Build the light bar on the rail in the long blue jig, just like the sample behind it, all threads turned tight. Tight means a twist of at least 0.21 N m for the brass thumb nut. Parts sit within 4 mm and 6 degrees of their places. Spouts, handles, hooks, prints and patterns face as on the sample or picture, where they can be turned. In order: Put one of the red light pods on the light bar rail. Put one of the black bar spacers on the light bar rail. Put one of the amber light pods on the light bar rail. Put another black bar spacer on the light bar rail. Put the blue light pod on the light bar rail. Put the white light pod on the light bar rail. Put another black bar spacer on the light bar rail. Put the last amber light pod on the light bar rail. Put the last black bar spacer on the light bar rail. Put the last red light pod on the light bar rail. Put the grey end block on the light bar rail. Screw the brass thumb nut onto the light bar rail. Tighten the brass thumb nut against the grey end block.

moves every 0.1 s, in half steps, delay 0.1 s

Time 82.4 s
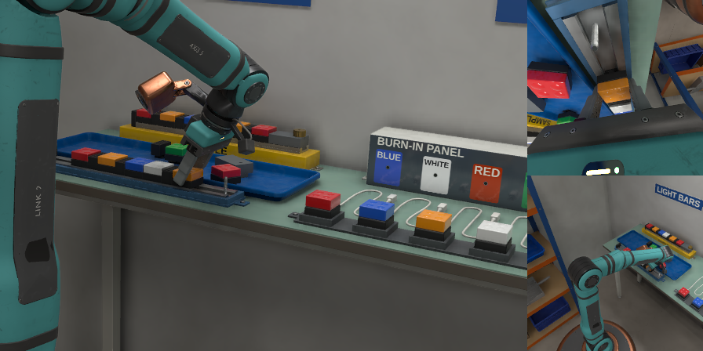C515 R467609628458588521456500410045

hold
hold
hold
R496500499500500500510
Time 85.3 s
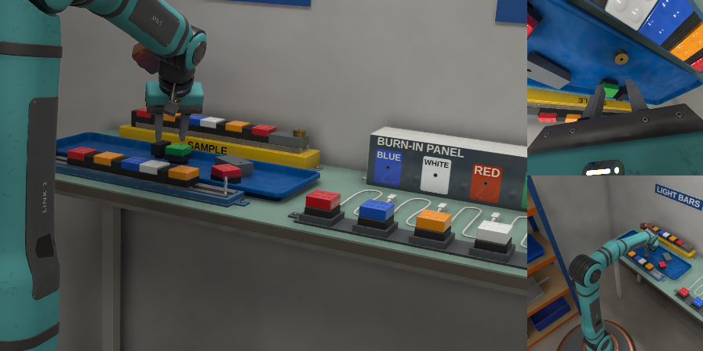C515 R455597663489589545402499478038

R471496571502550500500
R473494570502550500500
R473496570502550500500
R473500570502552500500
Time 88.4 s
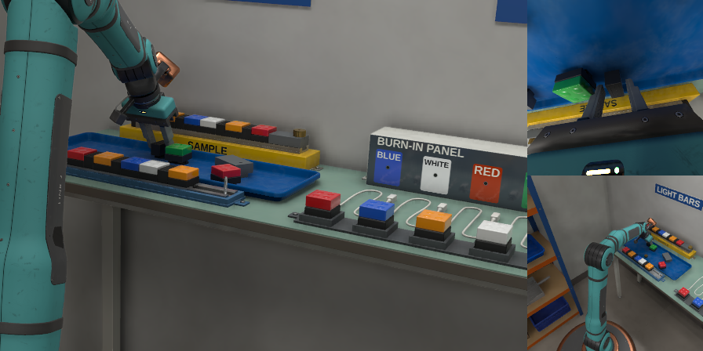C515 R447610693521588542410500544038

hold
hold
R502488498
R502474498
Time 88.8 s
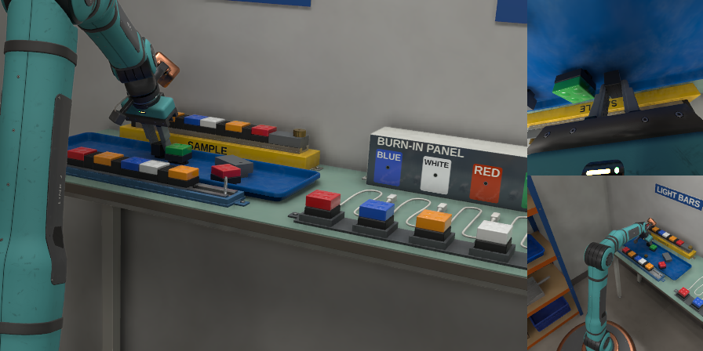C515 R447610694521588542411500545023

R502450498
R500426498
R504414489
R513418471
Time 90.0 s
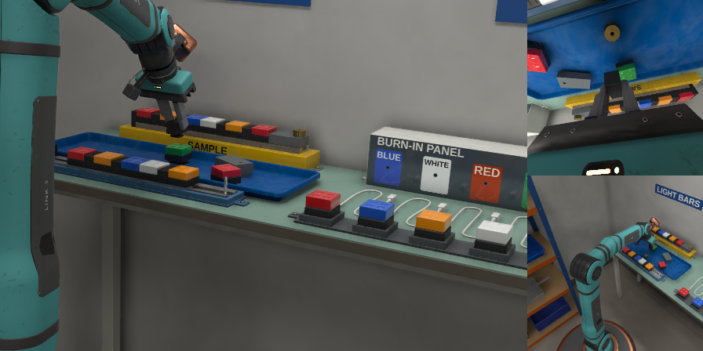C515 R460592666521588543410499544023

R558496365
R558496365
R556500365
R558508365
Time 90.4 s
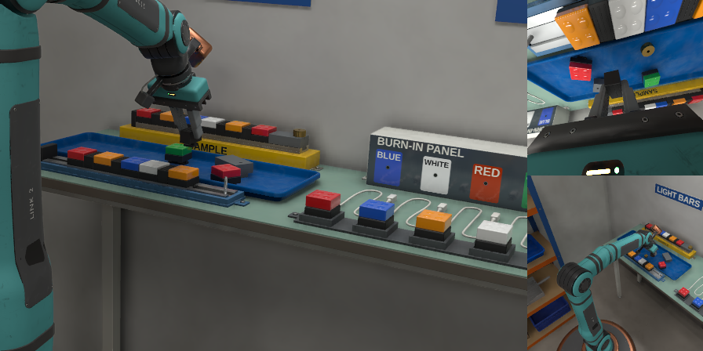C515 R469592645521588543410499544023

R552518376
R545528394
R532528423
R520518454
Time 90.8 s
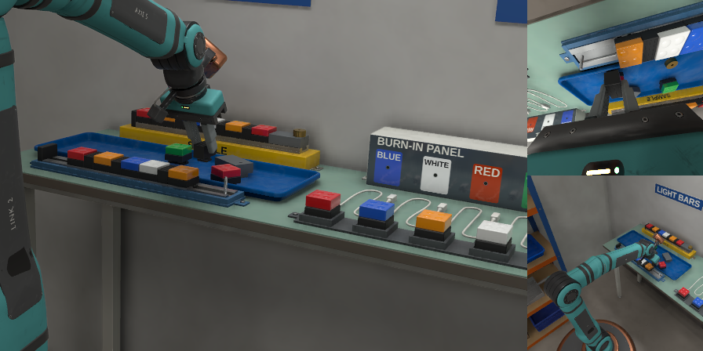C515 R477595627521588543410499544023

R510508476
hold
hold
hold
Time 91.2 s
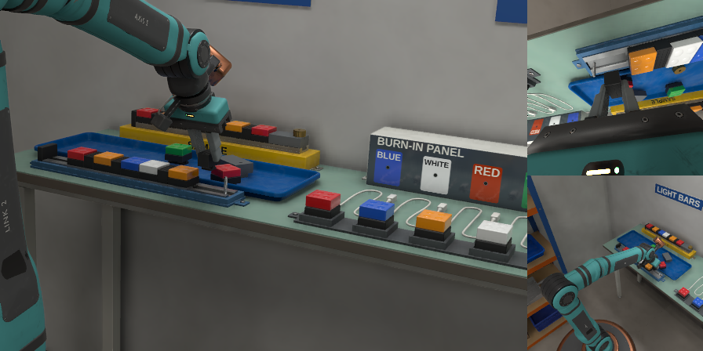C515 R479597623521588542410500545023

hold
hold
hold
R498498498
hold
R498498500
R498498500
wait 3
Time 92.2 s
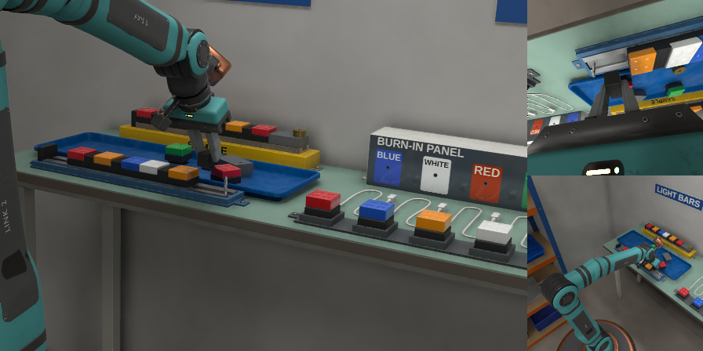C515 R479597623521588542411500545023

R500518498
R500538498
R500552498
R500554498
R500544498
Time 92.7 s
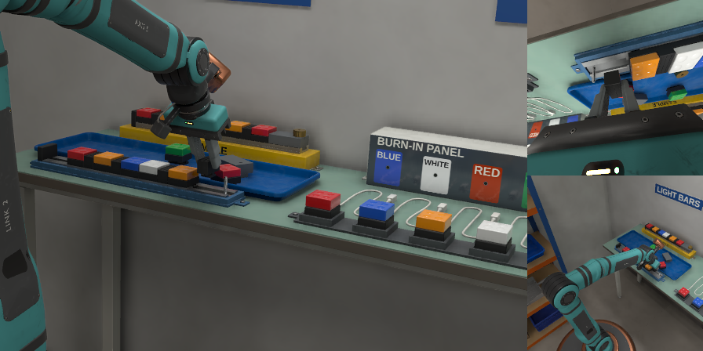C515 R479600623521588542411500545023

R500536498
R500522498
R498512498
R492504501
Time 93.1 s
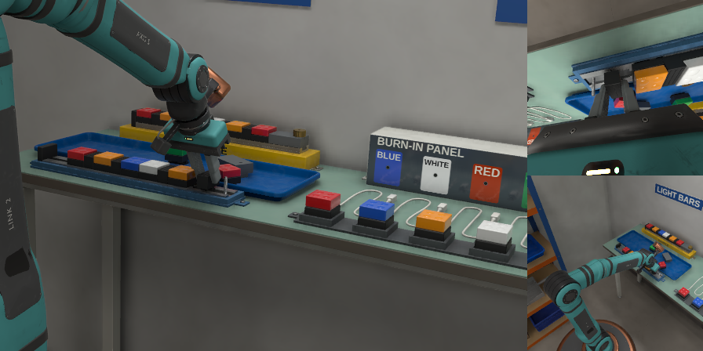C515 R479608623521588542411500545023

R483500507
R470498514
R457498520
R448498524
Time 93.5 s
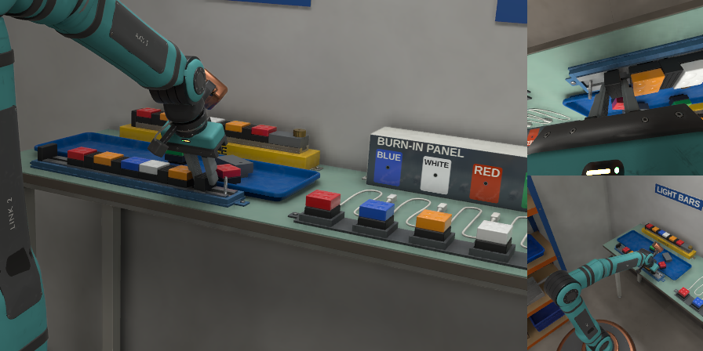C515 R477608624521588542411500545023

R444498527
R450498524
R461498518
R476498511
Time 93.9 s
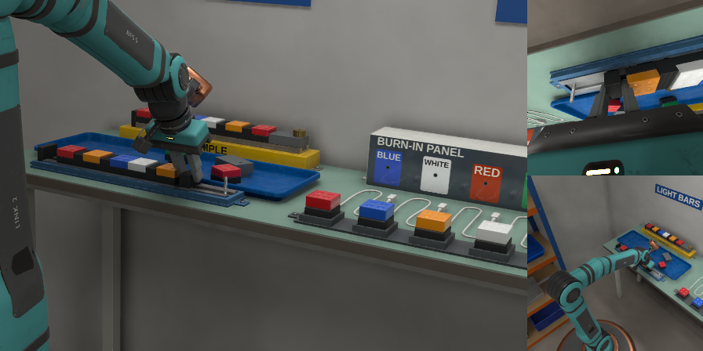C515 R469608628521588542411500545023

R487498505
hold
hold
hold
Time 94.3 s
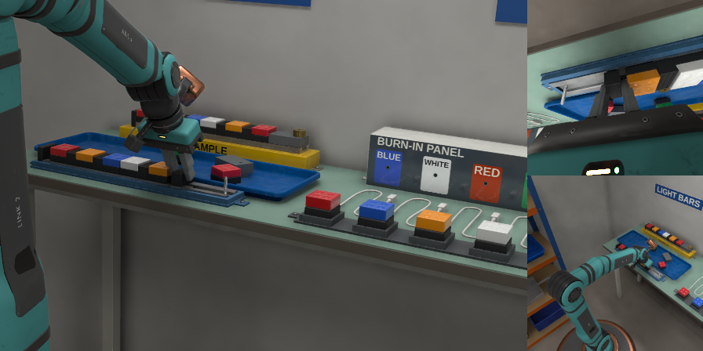C515 R466608629521588542411500545023

R498498498500500500510
R498498498500500500509
hold
hold
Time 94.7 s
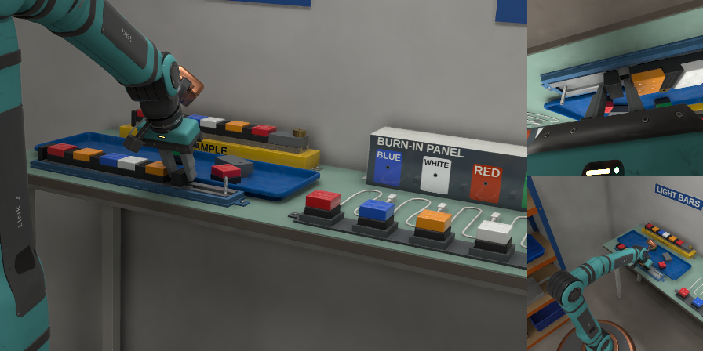C515 R466608629521588542411500545032

R499494496
R493470485
R489444476
R499434482500510500500
R516440501500522500528
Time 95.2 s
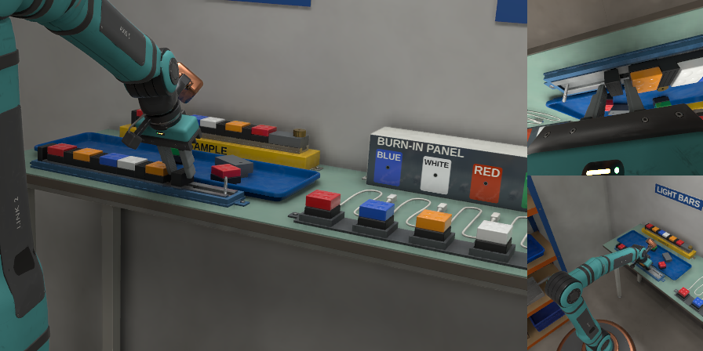C515 R466607628521588542411500545032

R539460525500534502500
R556476540500544500500
R568492550500548500500
R573502553500550500500
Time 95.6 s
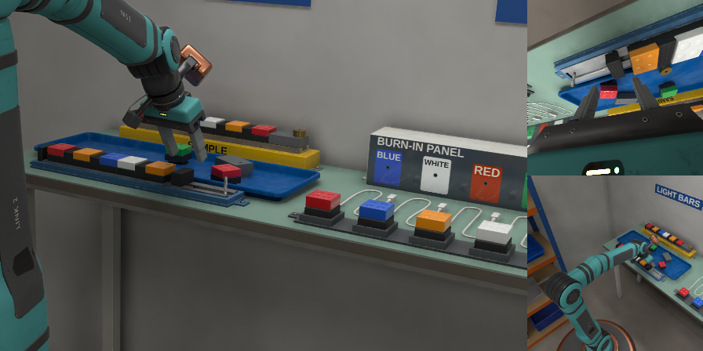C515 R470598630526588539418499557060

R567510551500548500500
R554516541500542500500
R535512526500530500500
hold
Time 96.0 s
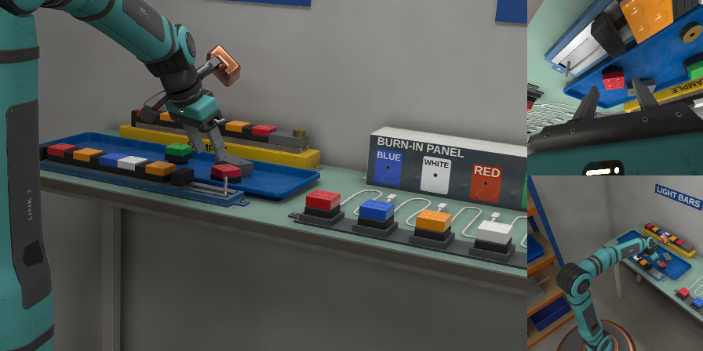C515 R480599638535589530436499576060

R509502502500508498500
R502498500
hold
hold
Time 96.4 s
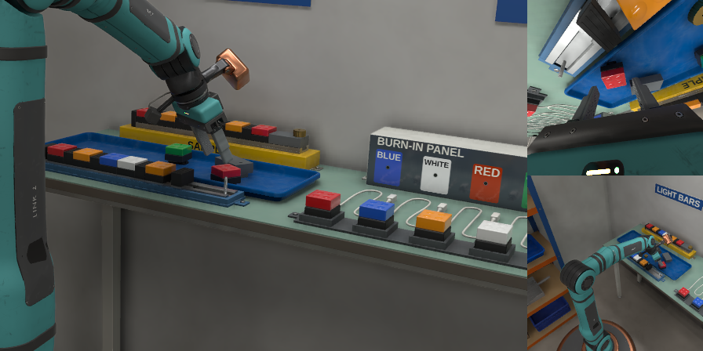C515 R483600639537589527442500581060

hold
R509520502
R520542508
R525556514
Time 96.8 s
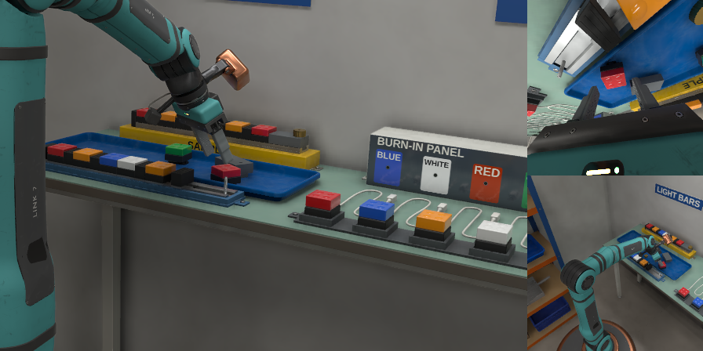C515 R483601640538589527442500581060

R525558514
R518542511
R513526506
hold
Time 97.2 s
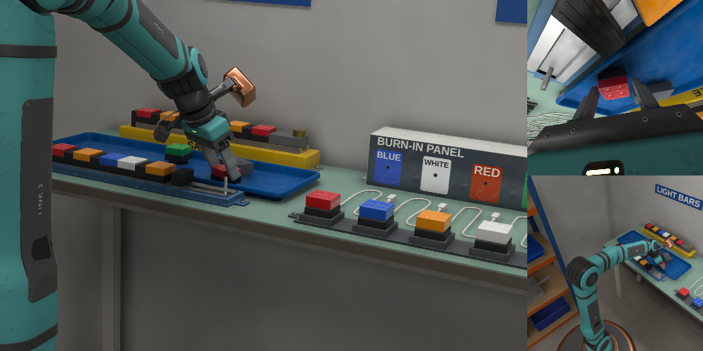C515 R486610642537589527442500581060

hold
hold
R500498498500500500460
R500498498500500500460
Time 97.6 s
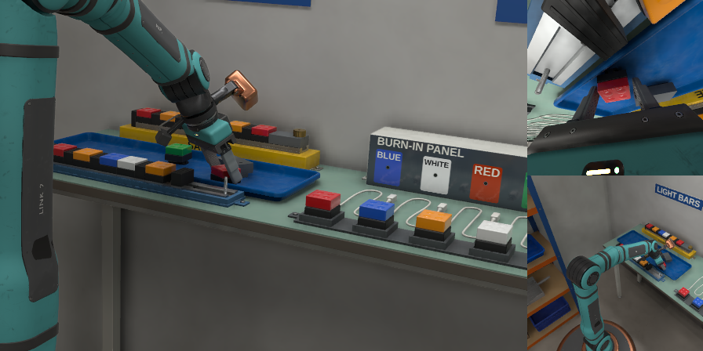C515 R487611642538589527442500581060

R500498498500500500460
R500498498500500500490
R500494498500500500490
R500482498500500500490
R500464498
R498438498
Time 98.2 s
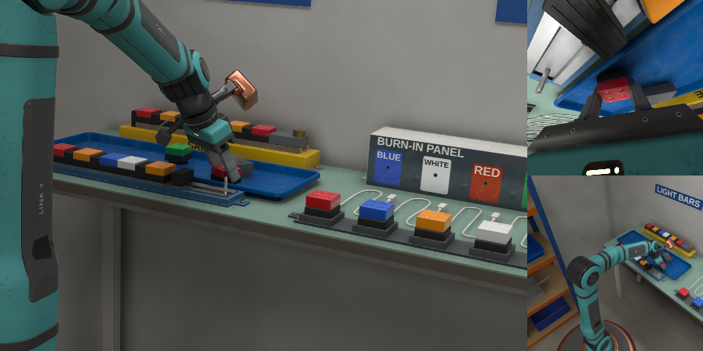C515 R487611642538589527442500581045

R498420498
R497416496500490500500
R497424496500478500500
R497444493500464500500
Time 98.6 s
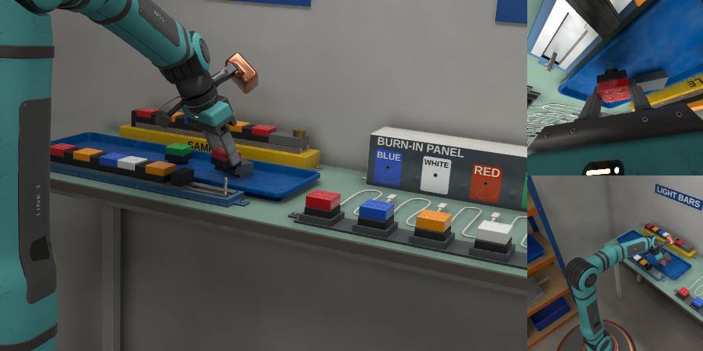C515 R487601642537589527441500581045

R494464491500456500500
R492480487502450500500
R491488485502448500500
R491492483502448500500
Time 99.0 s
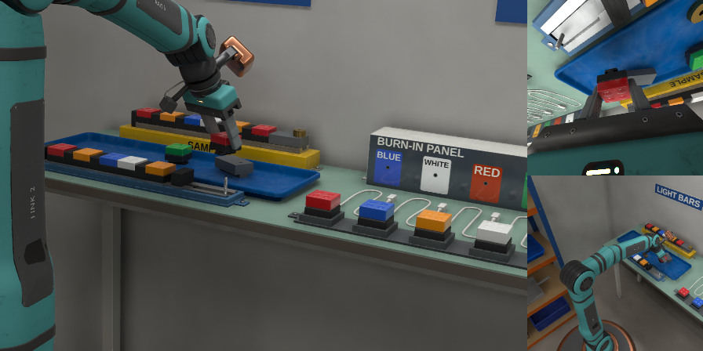C515 R487594641532589533428500569045

R491496483500448500500
R491496483500448502500
R489496484500448502500
R489496484500448500500
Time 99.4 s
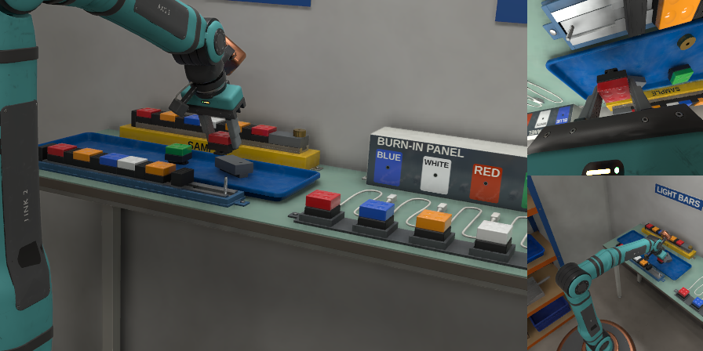C515 R485593639520589542410500543045

R488496482500448500500
R488496482500448500500
R490496481500448500500
R488496482500446500500
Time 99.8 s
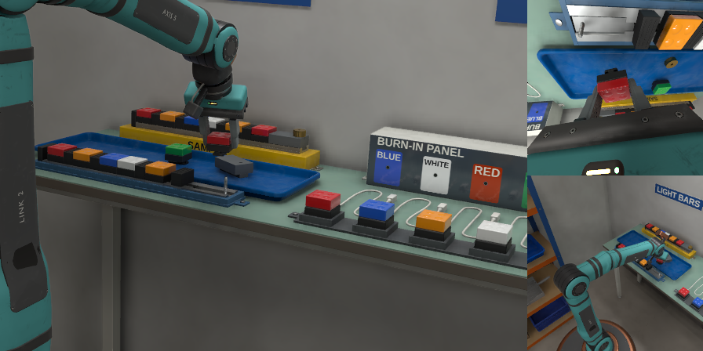C515 R484593637509589545402500520045

R490496479500446500500
R488496480500446500500
R490496479500448500500
R488498480500448502500
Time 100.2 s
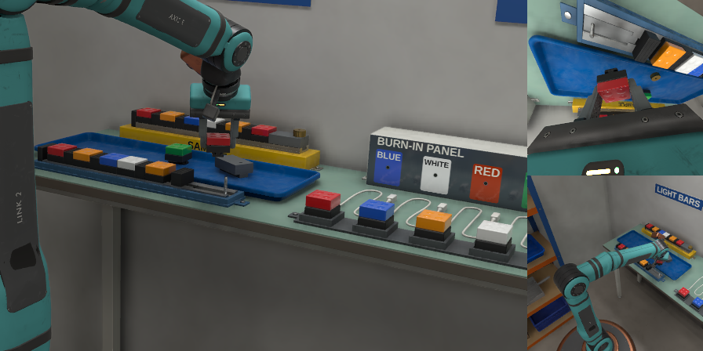C515 R482593634494589546401500487045

R490498479498448502500
R490496478498448500500
R490496478500448500500
R490496478500448500500
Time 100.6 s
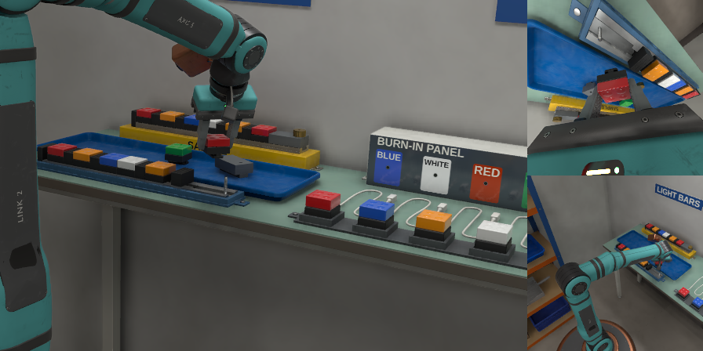C515 R480593631481589542408500460045

R490496478500448500500
R490496478498448500500
R490498478498448500500
R489506476498448502500
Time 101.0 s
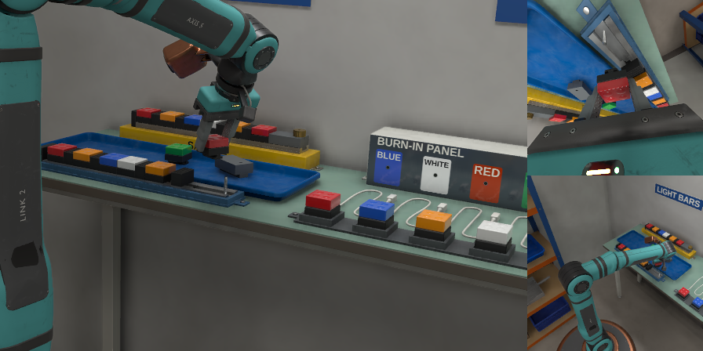C515 R479593627471589536423500436045

R492514477500448502500
R492524479500450500500
R492528481500456500500
R495524487498468500500
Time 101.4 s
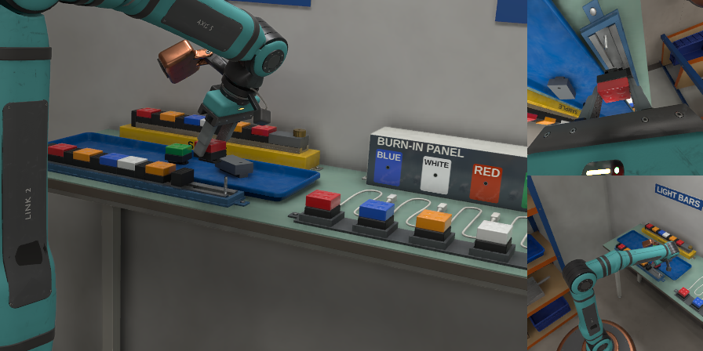C515 R478595624462589526444500417045

hold
hold
hold
R498498498
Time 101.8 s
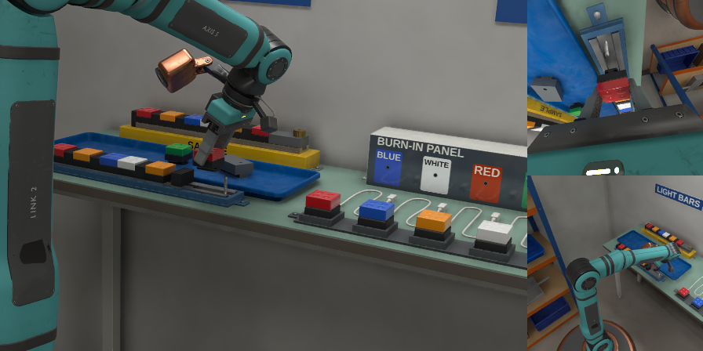C515 R477598623458589520455499410045

hold
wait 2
R498518498
R498538498
R498552498
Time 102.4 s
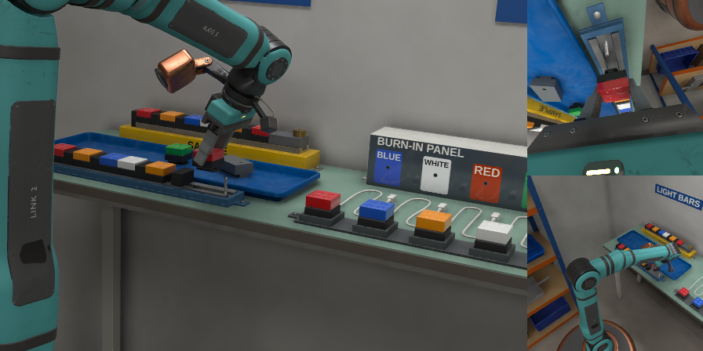C515 R477598623458589520456499410045

R500552500
R500544498
R500534498
R498522498
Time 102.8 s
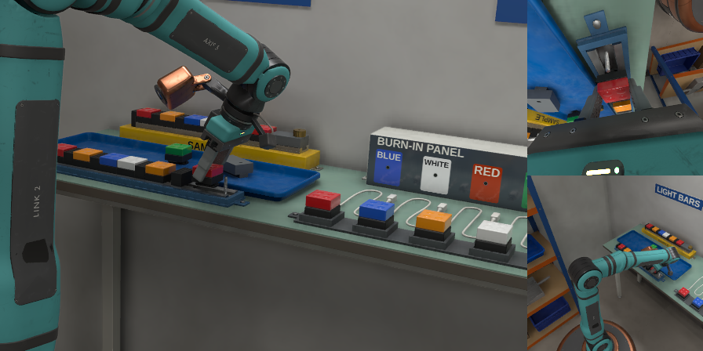C515 R477607623458589520456499410045

R496512501
R489504504
R478500510
R459500520
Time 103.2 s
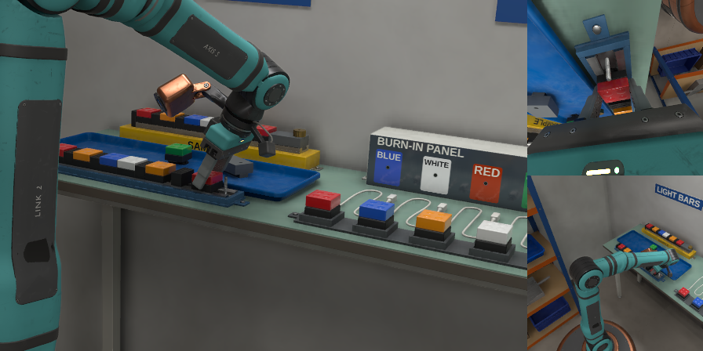C515 R477609623458589520456499410045

R444500527
R440500528
R446500524
R462500515
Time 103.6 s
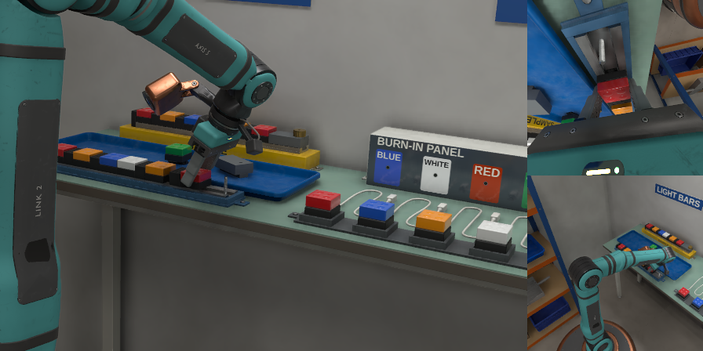C515 R470609626458589520456499410045

R479500508
hold
hold
hold
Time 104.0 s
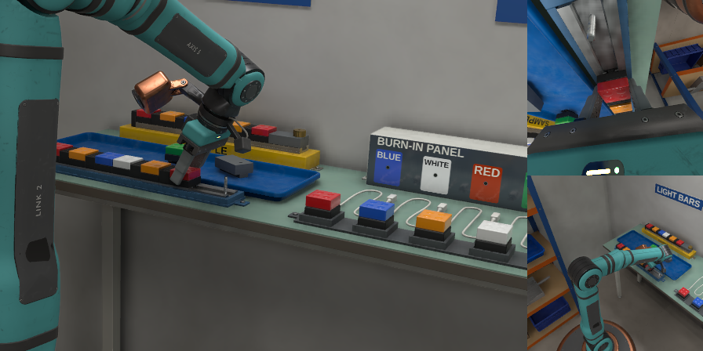C515 R466609628458589520456499410045

R498500500500500500510
R498500500500500500509
hold
R498498498
R500496498
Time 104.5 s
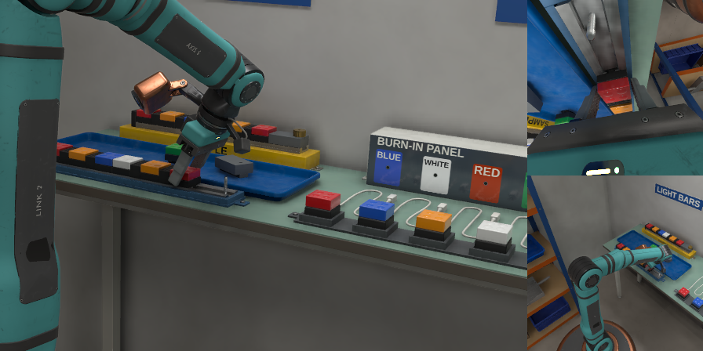C515 R465610629458589520456499410054

R503486495
R511474492
R518456488
R526444489
R529442505500508500500
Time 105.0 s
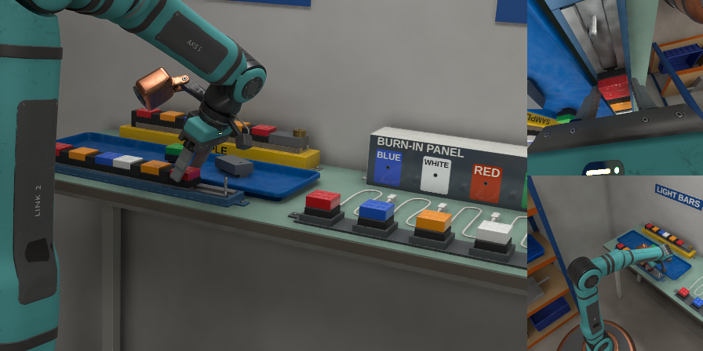C515 R467607628458589520456499410054

R533448526502516500506
R543464555500526500500
R554476579500532500500
R563486598500536500500
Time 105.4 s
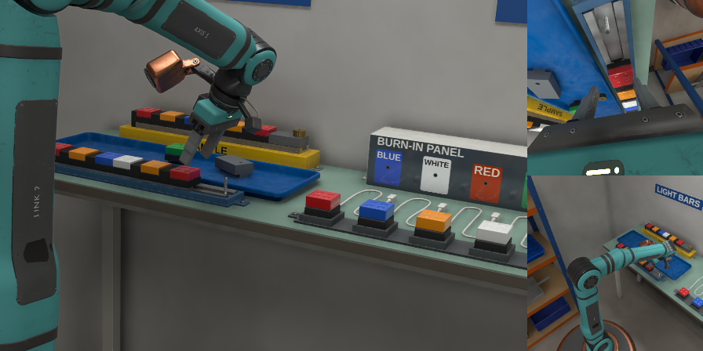C515 R472599631460589523450500414060

R569492609502538500500
R572498615502540500500
R572506613502540500500
R564512600502538500500
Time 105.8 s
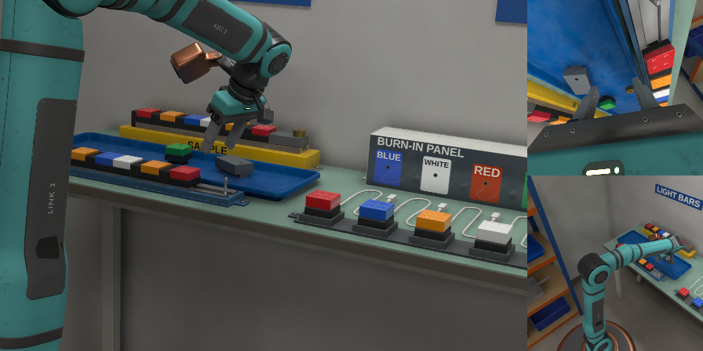C515 R482597647465589530434499425060

R552516582504532499500
R532514553504522499500
R517508527
R506502509502506500500
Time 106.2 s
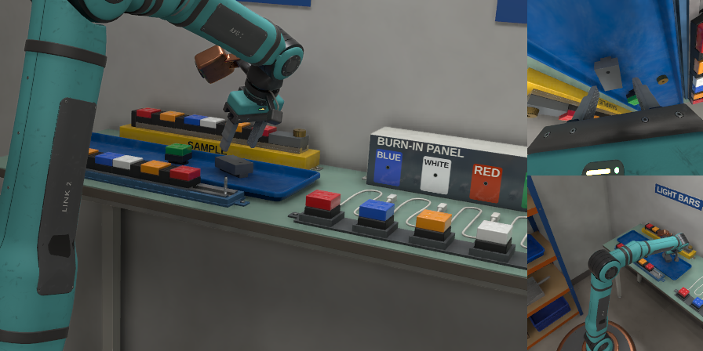C515 R491600661470588536421499438060

hold
R500498500
hold
hold
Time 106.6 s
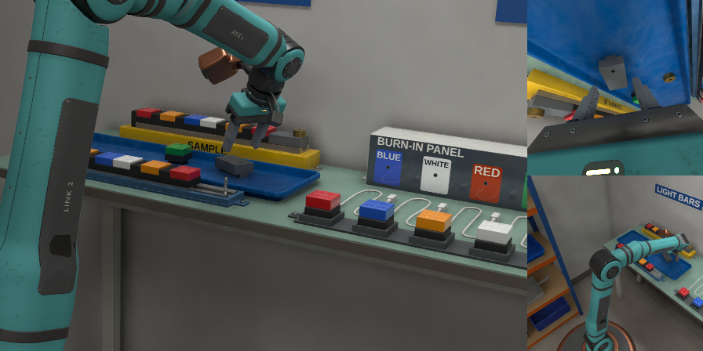C515 R492600662471588538420499440060

R491518508500502500500
R487540517
R482556524
R482558524
R485542517
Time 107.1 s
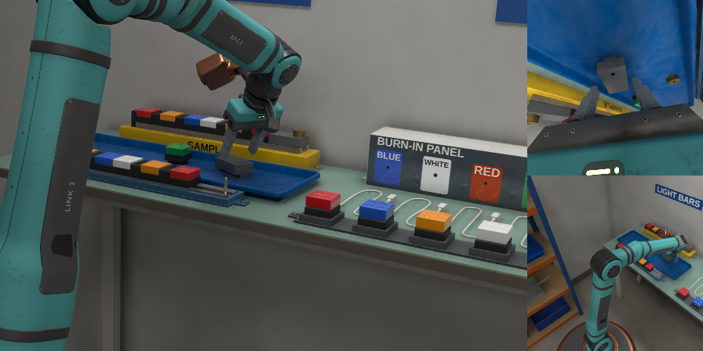C515 R491605664472588538419499441060

R490524510
hold
hold
hold
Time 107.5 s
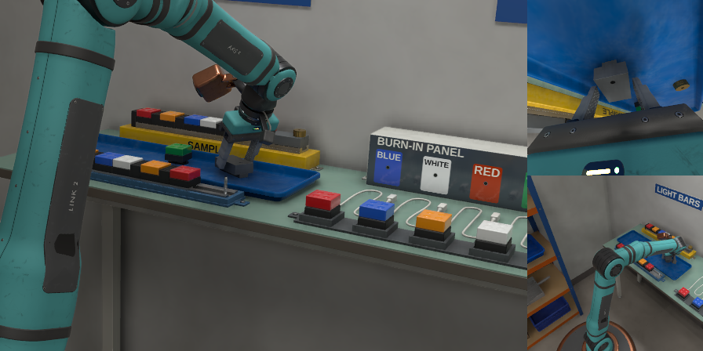C515 R489611667472588538419499441060

R498498498500500500460
R498498498500500500460
R498498498500500500460
R500498498500500500490
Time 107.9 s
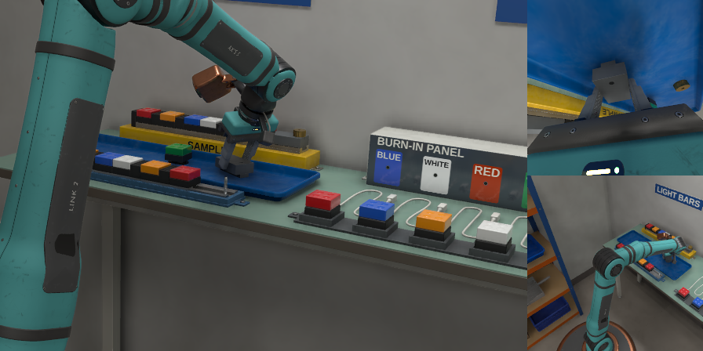C515 R489611667472588538419499441045

R500496498500500500490
R500482498500502500490
R500464500
R498438500
R497418496500498500500
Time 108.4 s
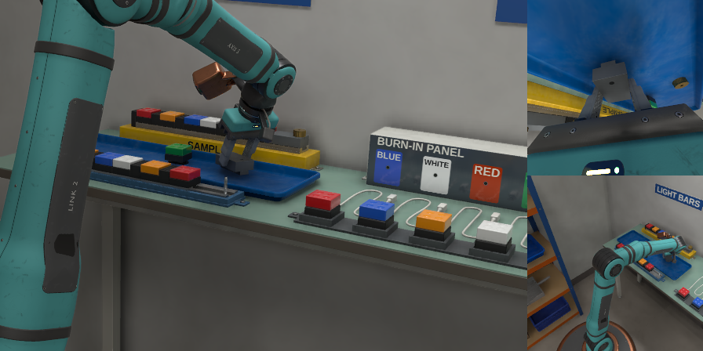C515 R489609667472588538419499442045

R496414478500490500500
R491424453500482500500
R485444421500474500500
R478462392500468500500
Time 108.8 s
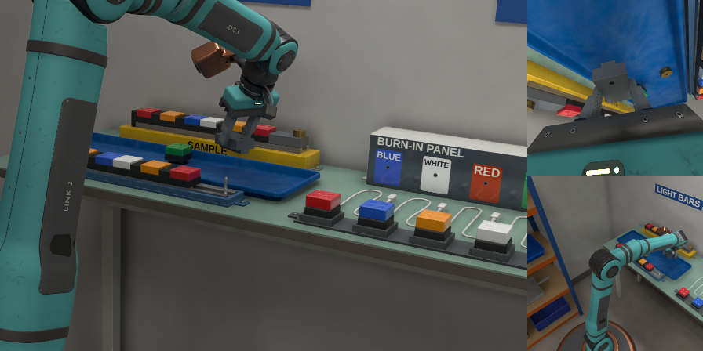C515 R488598664471588537421499439045

R476476370500462500500
R473488357500460500500
R472500351500460500500
R472512351498460500500
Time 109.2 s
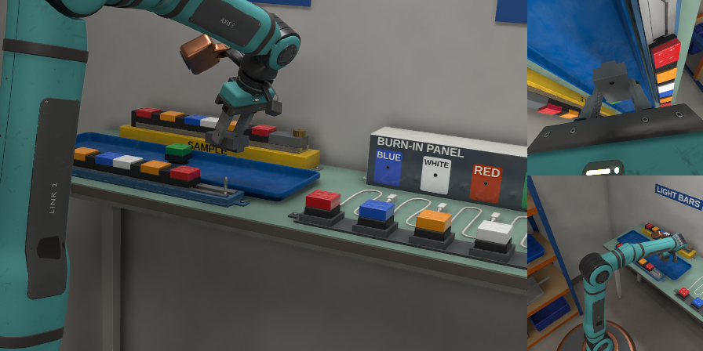C515 R485593644464588531436500423045

R475522366498462500500
R480530392498466500500
R486524427498476500500
hold
